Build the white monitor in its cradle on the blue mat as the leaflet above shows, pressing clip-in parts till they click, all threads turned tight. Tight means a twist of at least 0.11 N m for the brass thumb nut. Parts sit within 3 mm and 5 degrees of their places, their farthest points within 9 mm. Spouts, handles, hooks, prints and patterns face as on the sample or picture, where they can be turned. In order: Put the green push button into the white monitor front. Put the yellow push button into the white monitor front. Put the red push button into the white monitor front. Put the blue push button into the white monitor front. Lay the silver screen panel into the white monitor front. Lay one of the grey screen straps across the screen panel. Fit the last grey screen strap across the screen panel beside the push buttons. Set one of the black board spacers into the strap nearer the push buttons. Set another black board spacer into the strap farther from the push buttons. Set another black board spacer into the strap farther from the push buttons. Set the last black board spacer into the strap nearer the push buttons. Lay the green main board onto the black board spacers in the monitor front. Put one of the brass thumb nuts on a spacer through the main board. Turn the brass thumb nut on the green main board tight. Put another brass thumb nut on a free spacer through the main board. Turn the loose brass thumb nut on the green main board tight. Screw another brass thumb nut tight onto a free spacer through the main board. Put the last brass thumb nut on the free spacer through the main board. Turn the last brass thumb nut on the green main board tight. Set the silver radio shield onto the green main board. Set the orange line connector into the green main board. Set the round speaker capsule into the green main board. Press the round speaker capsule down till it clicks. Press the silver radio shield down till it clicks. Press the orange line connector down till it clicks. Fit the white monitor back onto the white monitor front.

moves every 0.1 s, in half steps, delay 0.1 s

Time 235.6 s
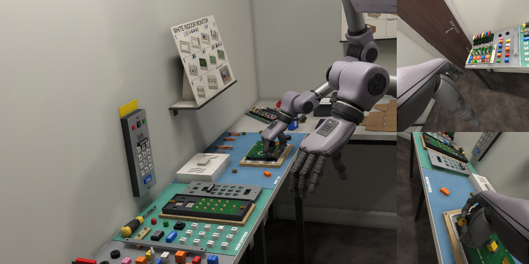C518 R555673680500600499405500469002t509534608i522557609m505543565r488541557l473538553e648586701 L551610478500600500593500536096t515512623i526395624m505394625r484394622l460398603e639578530

Rt511517490m500501498r500501499l500501498
hold
Rt506509496i499491495m500500499l500500499
R500502502500502500500t499500500i500499500m500499501r500499501l500499501
Rt500499500i500501500
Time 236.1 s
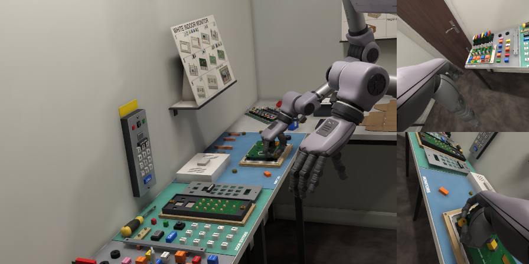C518 R555673679500600500405500470002t509533608i522557609m505544563r488542556l473539551e648586700 L551610478500600500593500536096t515512623i526395624m505394625r484394622l460398603e639578530

hold
R500500502t501499500i500502500
R500498500t500498500
R500488502500502500500t501494500i501506500m500500501l500500501
R500474502500504500500t503493500i501508500m500500505r500499504l500499504
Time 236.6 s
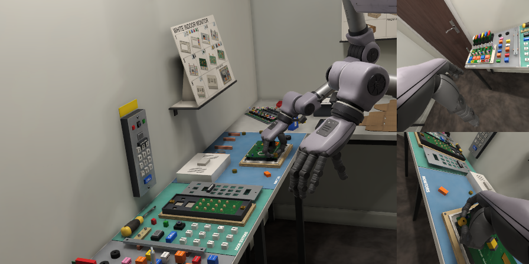C518 R555673680500600500404500471005t509531608i522560609m505543564r488541557l473538552e648586701 L551610478500600500593500536096t515512623i526395624m505394625r484394622l460398603e639578530

R500470518500508500500t505495500m500500506r500499506l500499505
R499474544500516500500i500503500m500500506r500499506l500500505
R501484572500524500500t503500500m500500505r500500505l500500503
R501494593500530500500l500500502
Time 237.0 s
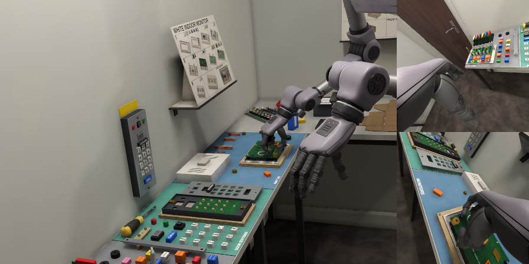C518 R555667686500600500402500480015t514525608i523567609m505543571r489540563l473538558e650583708 L551610478500600500593500536096t515512623i526395624m505394625r484394622l460398603e639578530

R500502601500536500500t501500500m500500502
R500504603500538500500r500500501
R500502601502538500500t501500500
R500502603502538500500
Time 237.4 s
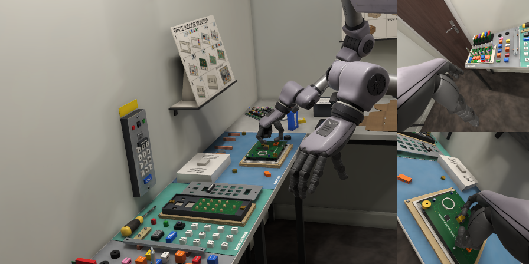C518 R555667707500600499400500505014t515526608i523567609m505543574r489540566l473538559e647577722 L551610478500600500593500536096t515512623i526395624m505394625r484394622l460398603e639578530

R500502603500540500500
R500502601500538500500
R500504601500538502500
R500502601502538502500
